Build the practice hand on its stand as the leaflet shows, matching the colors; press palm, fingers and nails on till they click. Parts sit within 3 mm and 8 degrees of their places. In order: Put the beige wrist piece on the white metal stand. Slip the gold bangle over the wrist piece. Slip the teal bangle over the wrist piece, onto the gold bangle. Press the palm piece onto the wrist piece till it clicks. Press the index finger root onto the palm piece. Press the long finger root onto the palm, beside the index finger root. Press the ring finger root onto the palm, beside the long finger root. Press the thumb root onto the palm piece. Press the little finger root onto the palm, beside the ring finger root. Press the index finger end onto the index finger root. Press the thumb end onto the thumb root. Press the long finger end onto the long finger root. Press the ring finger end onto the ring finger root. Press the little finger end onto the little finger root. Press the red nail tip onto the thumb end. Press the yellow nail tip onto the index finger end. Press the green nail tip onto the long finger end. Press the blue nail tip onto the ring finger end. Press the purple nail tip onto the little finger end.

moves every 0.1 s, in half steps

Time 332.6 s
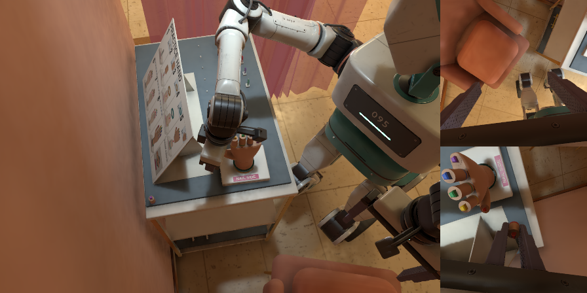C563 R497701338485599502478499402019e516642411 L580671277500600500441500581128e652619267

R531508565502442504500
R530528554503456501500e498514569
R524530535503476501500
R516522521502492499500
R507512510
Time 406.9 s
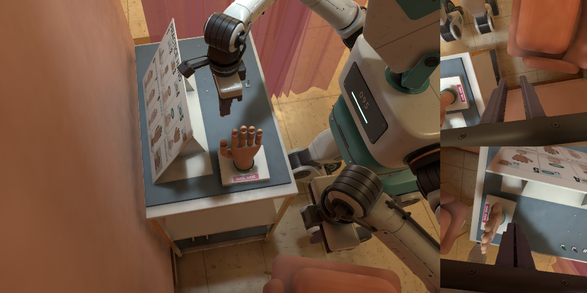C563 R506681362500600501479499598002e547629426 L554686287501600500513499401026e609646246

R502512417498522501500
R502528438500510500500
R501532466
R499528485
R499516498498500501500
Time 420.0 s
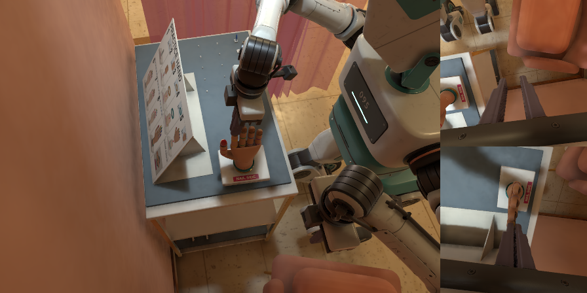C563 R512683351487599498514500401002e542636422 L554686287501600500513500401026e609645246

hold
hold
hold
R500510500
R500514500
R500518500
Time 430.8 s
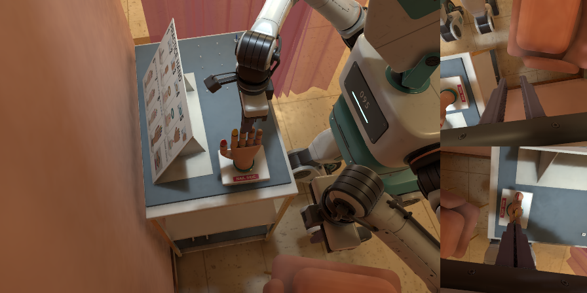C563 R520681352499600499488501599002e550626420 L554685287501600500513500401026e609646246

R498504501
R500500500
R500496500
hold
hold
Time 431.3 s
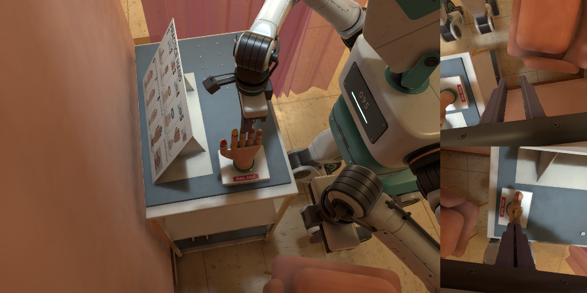C563 R519681352500600500487500599002e550626419 L554685287501600500513500401026e609646246

R500494500500500500513
hold
hold
hold
hold
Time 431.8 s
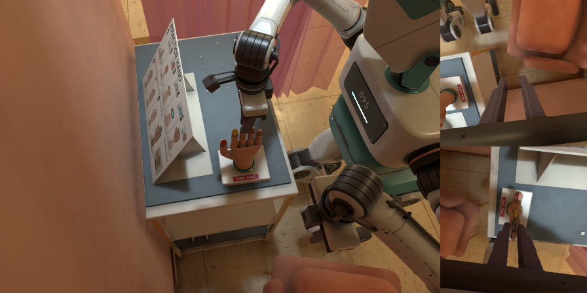C563 R519680352500600500487500599015e550626419 L554685287501600500513500401026e609645246

hold
R500496500
R500484500
R499474515
R498472543
R495480573500494500500e506484568
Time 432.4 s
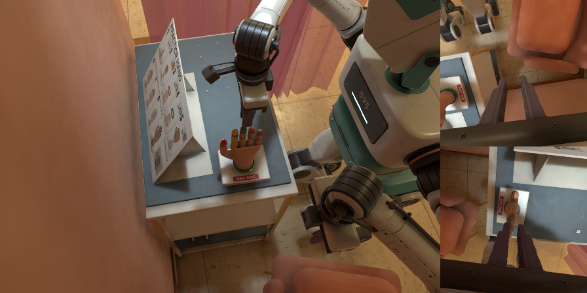C563 R519675356500600500487500599015e551624422 L554686287501600500513500401026e609646246

R494498597500484500500e504490594
R496516609500474500509
R496530613502464499500
R497538611502458499500
R498544608501456497500
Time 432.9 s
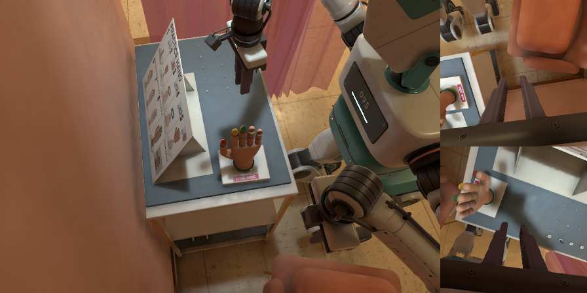C563 R518680385499600500461500592024e551627452 L554686287501600500513500401026e609646246

R500546608501456497500
R500548608502456499500e519544595
R500550606502456499500e525548588
R500550606502456499500e528554583
R500552606502456499500e531560580
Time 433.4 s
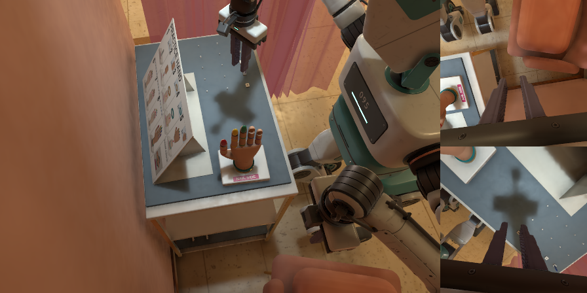C563 R518694415500600500426500567024e556641478 L554686287501600500513500401026e609646246

R500550606500456500500e537560574
R501550605500456500500
R501550605502456499500
R500550606502456499500
R500550606502456499500
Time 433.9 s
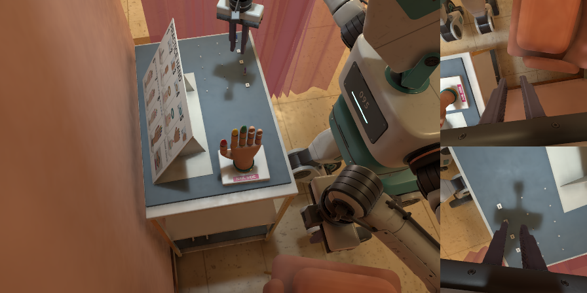C563 R518706441500600499406500534024e569659497 L554685287501600500513500401026e609646246

R500550606502456499500
R501550605502456499500
R501548605503458501500
R500548608503462501500
R500546601502472499500
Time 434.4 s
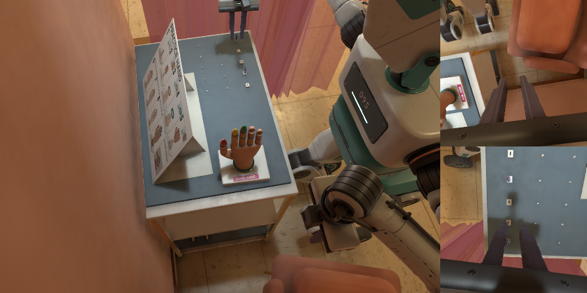C563 R518722474500600500400500491024e584674506 L554685287501600500513500401026e609646246

R500540589502482499500
R500530568
R498520545
R497512522
hold
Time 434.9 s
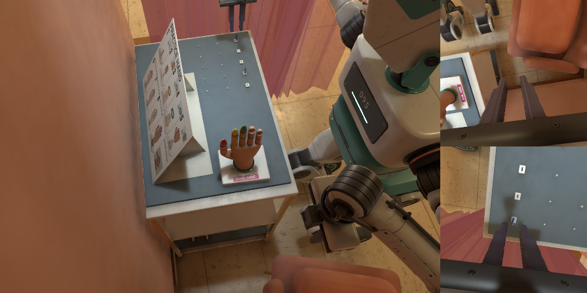C563 R518730490500600500402500483024e589678507 L554685287501600500513500401026e609646246

R501500502
hold
hold
R500508500
R500518500
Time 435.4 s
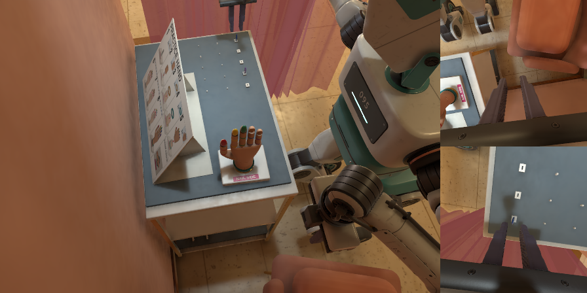C563 R518730491500600500401500483024e590679507 L554685287501600500513500401026e609645246

R500528500
R500532500498498501500
R502528499
R500518500
R500510500
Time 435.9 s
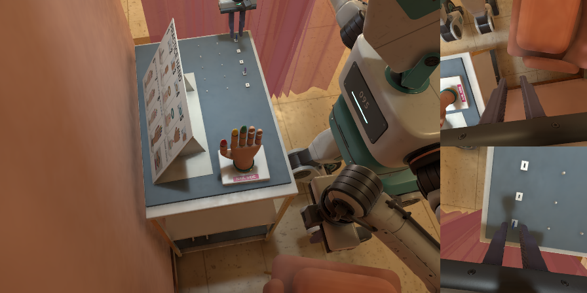C563 R518737491500600500402500482024e591680507 L554685287501600500513500401026e609645246

hold
hold
R500500500500500500476
hold
hold
hold
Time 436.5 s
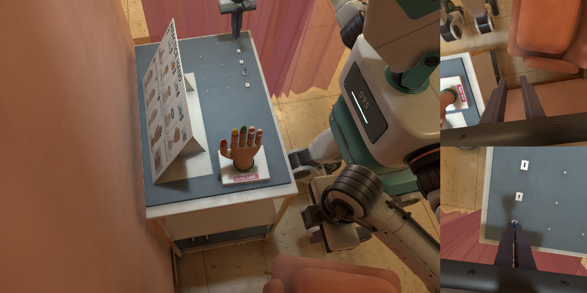C563 R518738491500600500402500482004e591680508 L554685287501600500513500401026e609645246

hold
hold
R500488500
R500476494
R501470477500502500500
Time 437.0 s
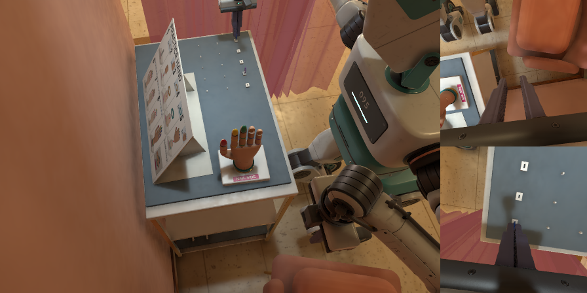C563 R519735490500600500402500482002e591679507 L554685287501600500513500401026e609645246

R502468457
R502460432500508500500
R502450413500516500500
R505444401500528500500
R507440396499538498500
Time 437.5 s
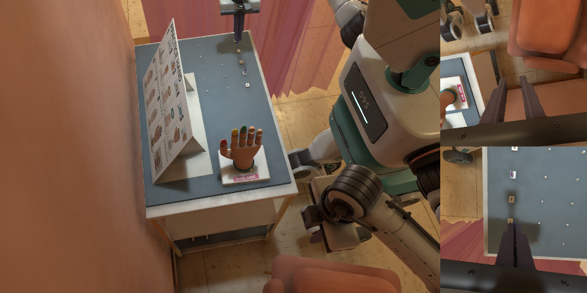C563 R519723470499600501400499495002e583674505 L554685287501600500513499401026e609645246

R507438394497542499500
R507436396497544499500e446448472
R510434398498546501500e446444465
R510432398498546501500e448440458
R511432399497546499500
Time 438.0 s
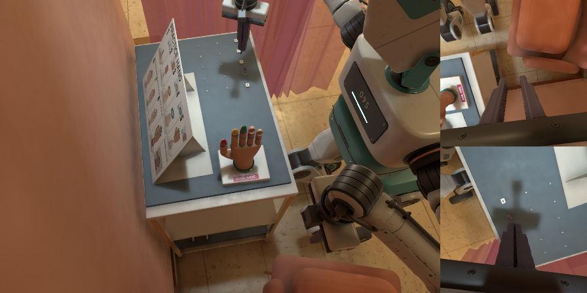C563 R522705441499600501407499537002e568660496 L554686287501600500513499401026e609646246

R511430399497546499500
R511432399498546501500
R511434399500546500500e463430432
R512438397500546500500e468428424
R511442393498546501500e475434418
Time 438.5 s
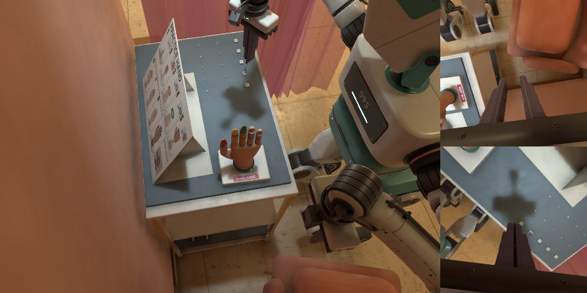C563 R525686413500600501432499573002e556641478 L554685287501600500513499401026e609645246

R507450388498544501500e478440410
R504458385498544501500e482444403
R501468384498546501500e485452399
R500476382498544501500e490460396
R498482380498540501500
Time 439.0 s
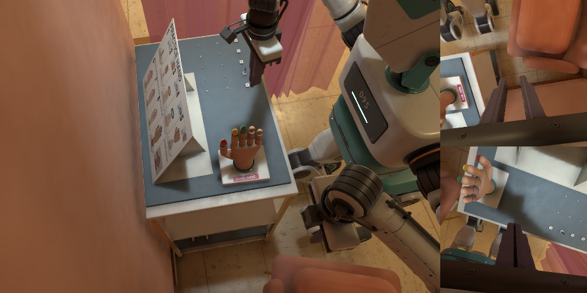C563 R526675381500600501468500595002e551626449 L554685287501600500513499401026e609645246

R496486381498534501500
R494494394498522501500
R494500411499512503500
R496502438
R498502463
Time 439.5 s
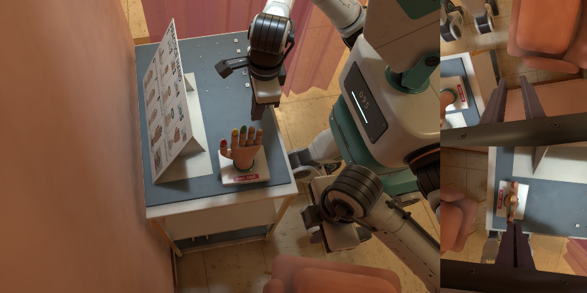C563 R525674355500600501487499599002e551624423 L554686287501600500513499401026e609645246

R497502484
hold
hold
R500500500
R500502500
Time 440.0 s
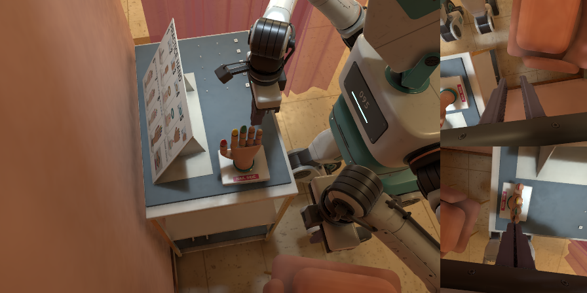C563 R525674352499600500487500599002e551624421 L554685287501600500513500401026e609645246

R499508498499500498500
R497516499
R498524501
R500526500
R501520502
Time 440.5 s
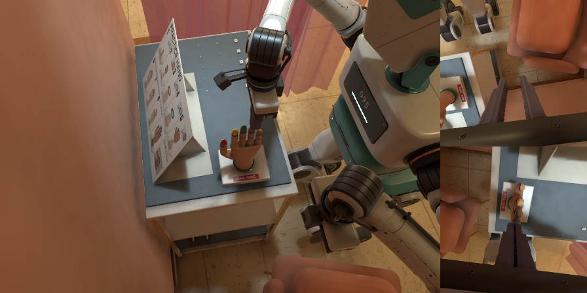C563 R525679352500600500487500599002e549626422 L554685287501600500513500401026e609645246

R499516503
R499514503
R501514502
R500512500
R500510500
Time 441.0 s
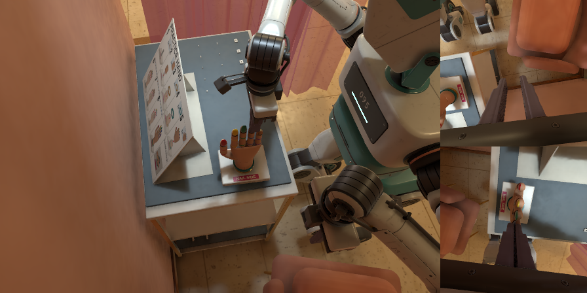C563 R525682352500600499487501599002e548627423 L554685287501600500513500401026e609645246

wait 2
R500508500
R500512500
R500518500
R500522500
hold
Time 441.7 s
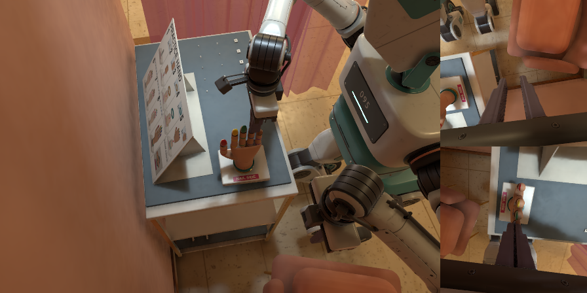C563 R525683352499600499487501599002e548627424 L554685287501600500513500401026e609645246

hold
R501512502
R501504502
R500500500
R500496500
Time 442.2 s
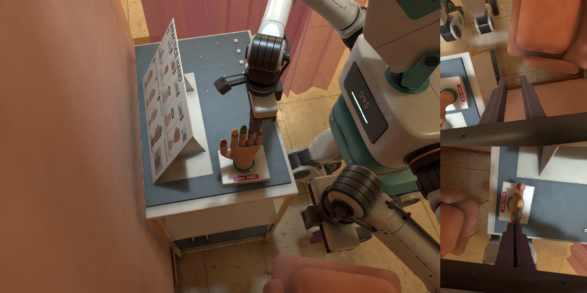C563 R525683352500600500487500599002e548627423 L554686287501600500513500401026e609646246

hold
hold
R500496500500500500513
hold
hold
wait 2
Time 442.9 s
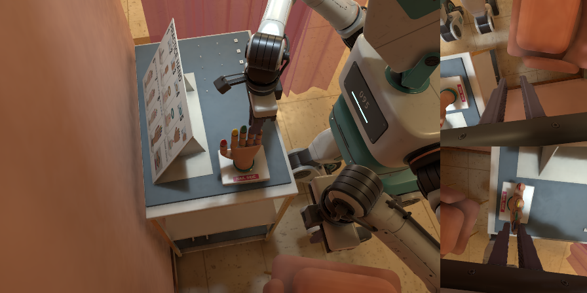C563 R525682352500600500487501599015e548627423 L554685287501600500513500401026e609645246

hold
R501494502
R501480502
R499472517e511486509
R498472545500496500500
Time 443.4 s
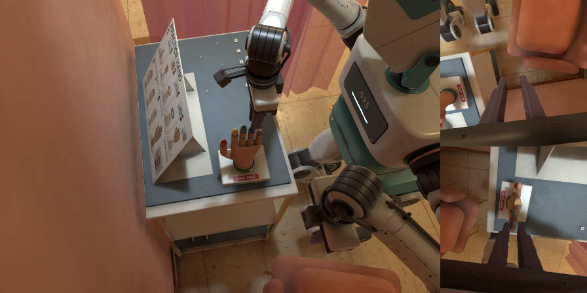C563 R525678355500600500486500599015e549625424 L554686287501600500513500401026e609645246

R496482577500484500500
R497506598500468500500
R498528606500456500509
R498544606500446500500
R499554604502442499500
